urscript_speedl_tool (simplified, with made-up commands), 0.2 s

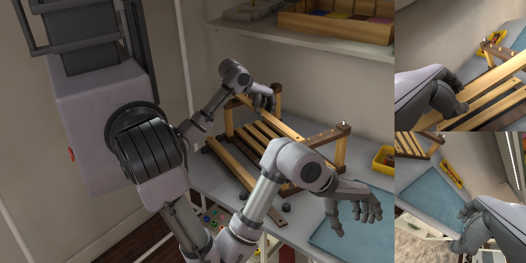R 275 650 583, 21 93 -30, 82 0 57, 52, tips 15 13 125, 24 80 126, 5 80 126, -14 80 122, -35 81 110. L 178 699 1179, 8 100 -6, -92 4 -40, 24, tips 15 -27 124, 22 -66 126, 5 -67 126, -13 -67 122, -31 -61 109. Base. Camera 924, -6 54 84, 99 11 0

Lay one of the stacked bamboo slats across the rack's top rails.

right: speedl(in_tool([0.000, 0.000, 0.000, 0.00, 0.00, 0.00]), a=5)
right: rq_move(115)
right: set_thumb([0.000, 0.000, 0.000])
right: set_index([0.000, 0.000, 0.000])
right: set_middle([0.000, 0.000, 0.000])
right: set_ring([0.000, 0.000, 0.000])
right: set_little([0.000, 0.000, 0.000])
left: speedl(in_tool([-0.005, 0.002, 0.016, 0.00, 0.00, 0.00]), a=5)
left: rq_move(229)
left: set_thumb([0.000, 0.000, 0.000])
left: set_index([0.000, 0.000, 0.000])
left: set_middle([0.000, 0.000, 0.000])
left: set_ring([0.000, 0.000, 0.000])
left: set_little([0.000, 0.000, 0.000])
set_base([0.000, 0.000, 0.00])
